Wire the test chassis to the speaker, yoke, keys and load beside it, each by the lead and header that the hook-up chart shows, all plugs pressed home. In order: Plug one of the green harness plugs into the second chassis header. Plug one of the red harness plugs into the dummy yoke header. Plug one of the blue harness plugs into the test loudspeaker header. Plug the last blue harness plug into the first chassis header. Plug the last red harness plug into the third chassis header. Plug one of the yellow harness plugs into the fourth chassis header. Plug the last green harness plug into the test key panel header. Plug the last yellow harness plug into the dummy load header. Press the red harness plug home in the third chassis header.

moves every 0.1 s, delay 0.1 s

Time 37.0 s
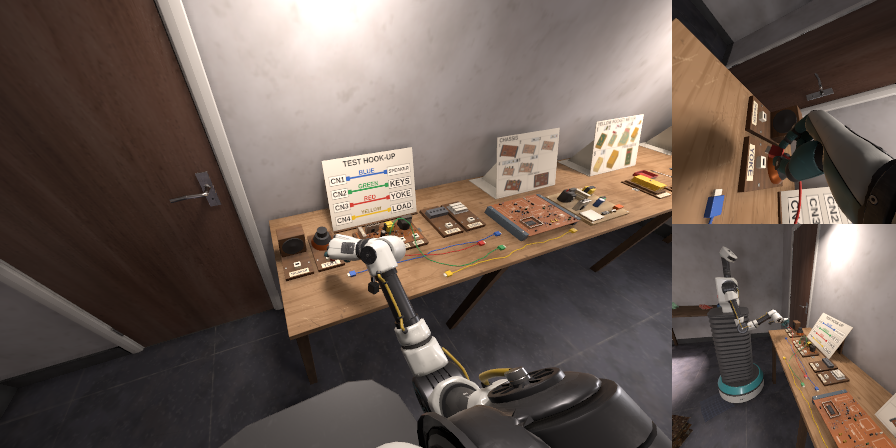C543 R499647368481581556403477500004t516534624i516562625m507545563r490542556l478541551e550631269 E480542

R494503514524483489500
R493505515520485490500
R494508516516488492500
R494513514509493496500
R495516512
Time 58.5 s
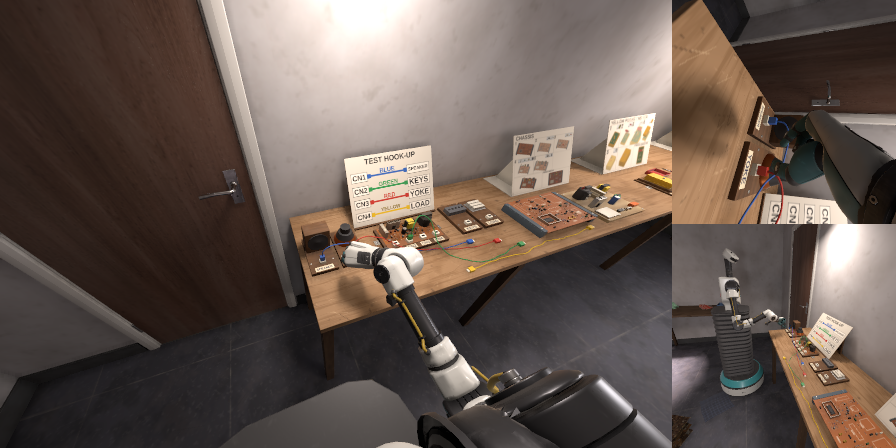C543 R517647367499571570401491507012t515528624i515567625m507544573r490541563l479539558e562631260 E480542

R543494512499529498500r500500502
R542495513499530498500
R541496513499531498500r500500502
R541495513498531498500
R541495513498531498500
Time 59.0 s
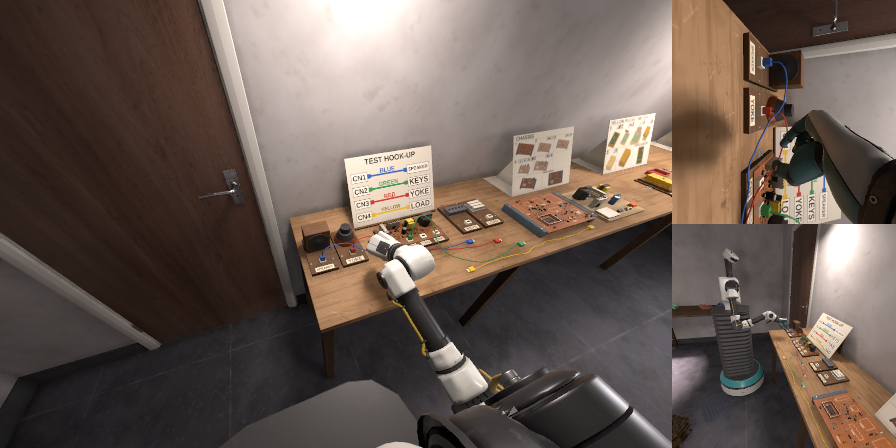C543 R539645372531573561414493551012t515528624i515566625m506543574r490540565l479539560e566630259 E480542

R542495514498531498500
R544495514498530498500
R545494514498529497500
R548494515498529497500
R550494515498528498500
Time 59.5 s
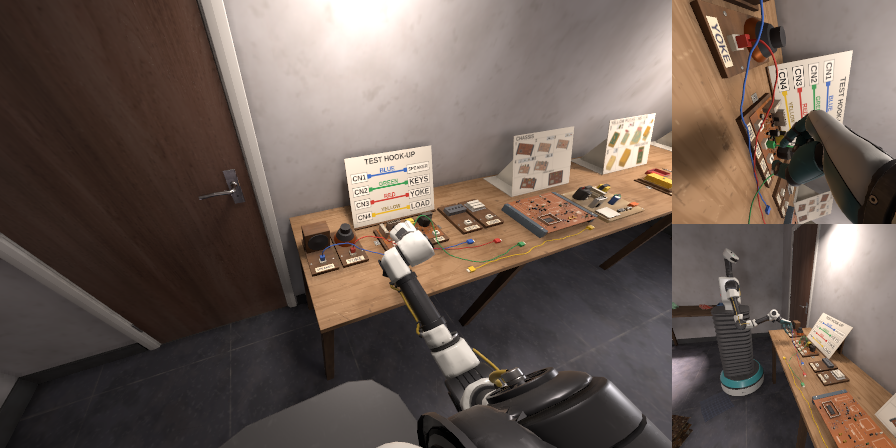C543 R565642379560574531456498590012t515528624i515566625m506543574r490540566l479539560e565628268 E480542

R554494516499524498500
R555494515499519498500
R549494513499512499500
R539495509
R522496504
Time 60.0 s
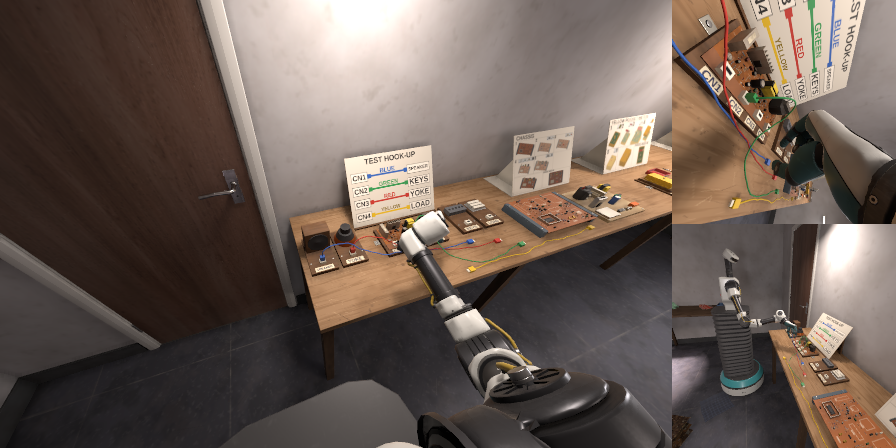C543 R592640385567573508488500599012t515528624i515566625m506543574r490540566l479539560e572620280 E480542

hold
R499498499
hold
hold
B500497500
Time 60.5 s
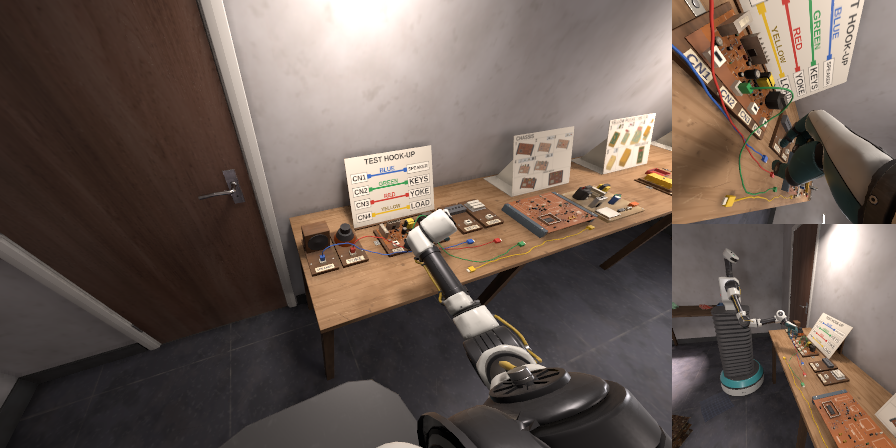C543 R596640386568573508488500599012t515528624i515566625m506543574r490540566l479539560e576618281 E480542

B500489500
B499478500
B499469500
B499464500
B498463500
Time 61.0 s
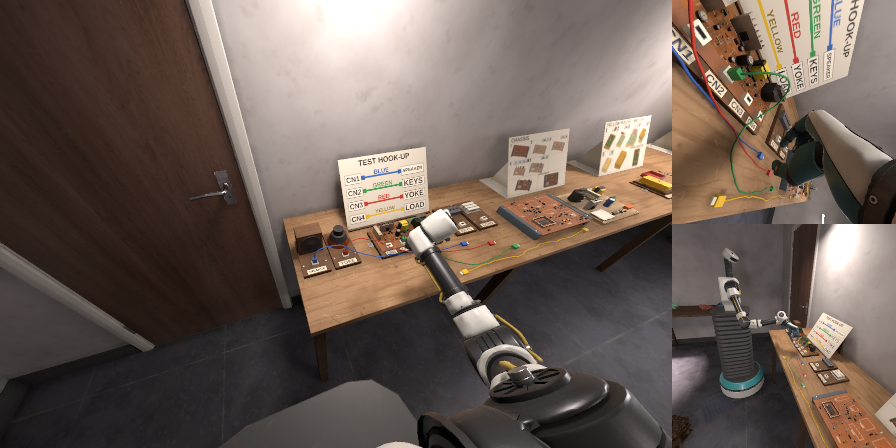C543 R597640386568573508488500599012t515528624i515566625m506543574r490540566l479539560e575618281 E480542

B498466500
B499474500
B500485500
hold
hold
